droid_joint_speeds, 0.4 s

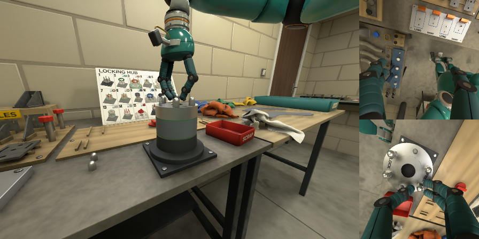R joints 99 84 -64 115 104 -94 40, 435 -270 1002, 0 0 -100, 96 27 0, 17, tips 0 -18 146, 12 16 146, -12 17 147. L joints 27 135 19 85 -44 113 -72, 339 403 1263, 0 0 -100, 0 -100 0, 126, tips 0 75 145, 12 -74 147, -12 -74 147. Torso joints 435. Base. Head -40 15. Camera 175 -60 1020, 74 -62 -26, -64 -77 0

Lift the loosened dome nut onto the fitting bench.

[0.14, 0.02, -0.17, 0.00, 0.03, 0.06, 2.17, 0.86, 0.000, 0.000, 0.000, 0.000, 0.000, 0.000, 0.000, 0.000, 0.000, 0.01, 0.00, 0.00, -0.01, 0.00, 0.01, 0.00, 0.00, 0.000, 0.000, 0.000, 0.000, 0.000, 0.000, 0.000, 0.000, 0.000, -0.002, 0.000, 0.000, 0.000, 0.00, 0.00]
